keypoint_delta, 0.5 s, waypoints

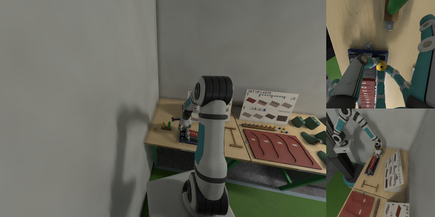R 176 774 557, 0 100 0, 87 0 50, 18, tips 0 -17 145, 111 -36 130, 11 15 146, -8 13 145, -112 -36 130. Base. Camera 1634, 0 69 72, 100 0 0

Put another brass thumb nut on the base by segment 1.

R500507500513500508487500493t500517490i500500500m491485491r507489493l500500500 B500500500
